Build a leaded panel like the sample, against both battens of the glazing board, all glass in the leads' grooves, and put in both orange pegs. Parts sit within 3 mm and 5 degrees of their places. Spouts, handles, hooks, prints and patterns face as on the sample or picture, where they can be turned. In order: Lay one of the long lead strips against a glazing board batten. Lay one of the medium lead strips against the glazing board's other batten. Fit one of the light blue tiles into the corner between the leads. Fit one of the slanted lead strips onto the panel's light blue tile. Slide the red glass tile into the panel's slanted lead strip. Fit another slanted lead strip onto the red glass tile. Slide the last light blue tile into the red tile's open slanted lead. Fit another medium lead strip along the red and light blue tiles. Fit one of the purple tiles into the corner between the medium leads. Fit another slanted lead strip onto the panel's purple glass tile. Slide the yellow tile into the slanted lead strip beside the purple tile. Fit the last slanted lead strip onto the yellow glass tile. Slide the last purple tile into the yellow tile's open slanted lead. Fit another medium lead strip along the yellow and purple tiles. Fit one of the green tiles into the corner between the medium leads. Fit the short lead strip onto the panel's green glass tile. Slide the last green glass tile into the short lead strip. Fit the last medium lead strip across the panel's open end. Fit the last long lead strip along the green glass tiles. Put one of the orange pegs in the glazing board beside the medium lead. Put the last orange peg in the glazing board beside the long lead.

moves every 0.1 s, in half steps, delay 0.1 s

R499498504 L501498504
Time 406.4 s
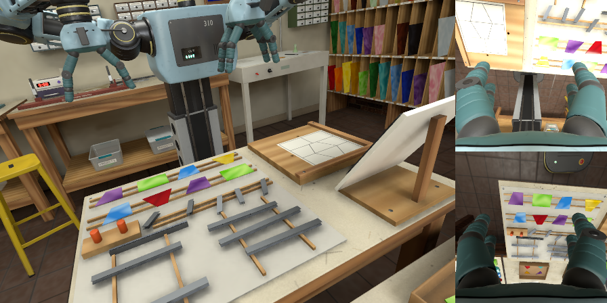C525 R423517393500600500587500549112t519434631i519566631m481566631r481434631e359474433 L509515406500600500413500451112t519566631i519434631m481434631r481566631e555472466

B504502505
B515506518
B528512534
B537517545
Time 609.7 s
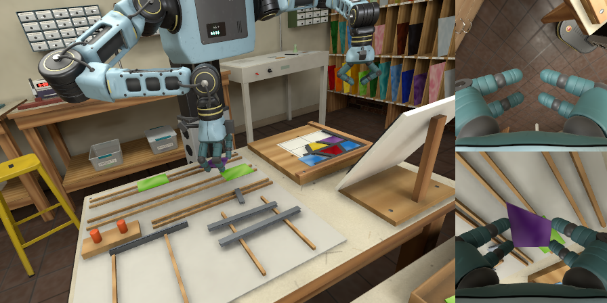C525 R484575393500600500531500595050t519467617i519533617m481533617r481467617e407509394 L605555470500600500406500535020t519518609i519482609m481482609r481518609e599477543

R572494535500598498500
R572496535500598500500
R573498533500600500500
R573500533500600500500
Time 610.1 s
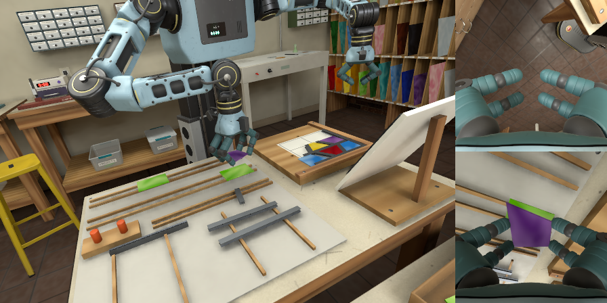C525 R495575397500600500571500571050t519467617i519533617m481533617r481467617e418520395 L605555470500600500406500535020t519518609i519482609m481482609r481518609e599477543

R571500533500600498500
R570502535500598498500
R570504535498598498500
R570506535498598500500
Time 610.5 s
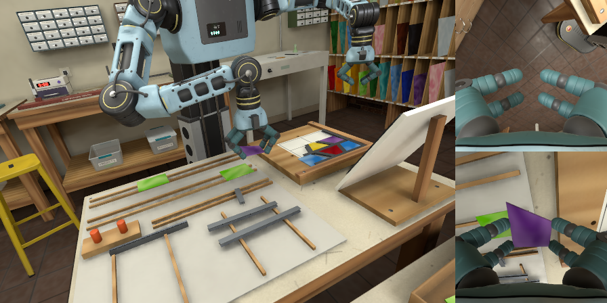C525 R508575403500600500599500517050t519467617i519533617m481533617r481467617e430530400 L605555470500600500406500535020t519518609i519482609m481482609r481518609e599477543

R571506533500600500500
R571508533500600500500
R571508533500600498500
R570508535498598498500
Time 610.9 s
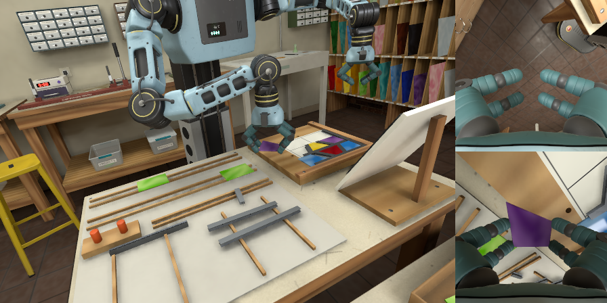C525 R520576408499600500593501463050t519467617i519533617m481533617r481467617e443537407 L605555470500600500406500535020t519518609i519482609m481482609r481518609e599477543

R569508534498596498500
R563508531498588498500
R554508525500578498500
R541506519500560498500
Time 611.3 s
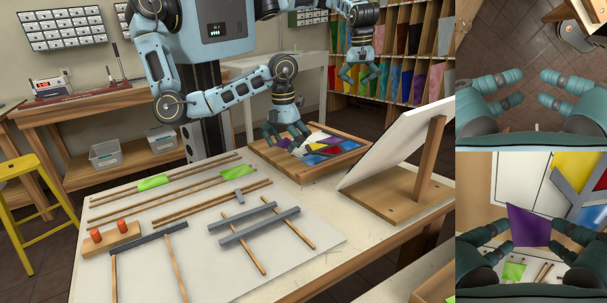C525 R530578412499600500567500426050t519467617i519533617m481533617r481467617e455540416 L605555471500600500406500535020t519518609i519482609m481482609r481518609e599477543

R528504514500542498500
R514502509498524498500
hold
hold
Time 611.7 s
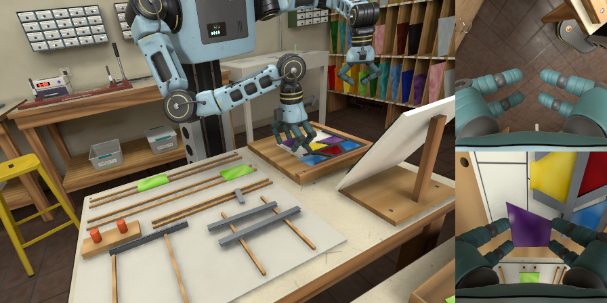C525 R535579415500600500544500410050t519467617i519533617m481533617r481467617e461541421 L605555470499600500406499535020t519518609i519482609m481482609r481518609e599477543

R498498500500502500500
R498498500
hold
R498500500
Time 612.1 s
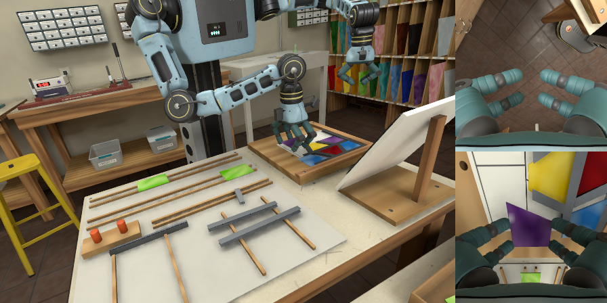C525 R536579415500600500541500409050t519467617i519533617m481533617r481467617e461541422 L605555470499600500406499535020t519518609i519482609m481482609r481518609e599477543

R498510502
R496520501500502500500
R496526501
R496526501
R496518501
